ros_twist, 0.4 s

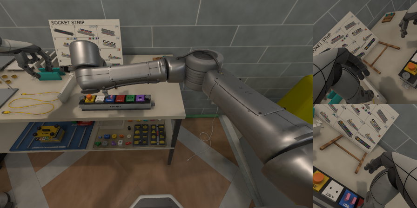R 600 207 972, 1 0 -100, 100 0 1, 104, tips 9 -10 133, 25 112 135, 7 113 135, -11 43 71. L 596 446 1056, 1 0 -100, -94 35 0, 33, tips 15 -26 134, 26 -76 135, 7 -75 135, -11 -43 71. Base. Camera 127 -3 1371, 66 -2 -75, -3 -100 0

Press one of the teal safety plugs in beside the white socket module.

right_twist: {linear: {x: 0.005, y: 0.004, z: -0.004}, angular: {x: 0.00, y: 0.00, z: 0.00}}
right_gripper: {position: 0.104}
right_thumb: {thumb_x: 0.000, thumb_y: 0.000, thumb_z: 0.000}
right_index: {index_x: 0.000, index_y: 0.000, index_z: 0.000}
right_middle: {middle_x: 0.000, middle_y: 0.000, middle_z: 0.000}
right_ring: {ring_x: 0.000, ring_y: 0.000, ring_z: 0.000}
left_twist: {linear: {x: 0.006, y: 0.003, z: -0.005}, angular: {x: 0.00, y: 0.00, z: 0.00}}
left_gripper: {position: 0.033}
left_thumb: {thumb_x: 0.000, thumb_y: 0.000, thumb_z: 0.000}
left_index: {index_x: 0.000, index_y: 0.000, index_z: 0.000}
left_middle: {middle_x: 0.000, middle_y: 0.000, middle_z: 0.000}
left_ring: {ring_x: 0.000, ring_y: 0.000, ring_z: 0.000}
cmd_vel: {linear: {x: 0.189, y: 0.094}, angular: {z: -0.003}}
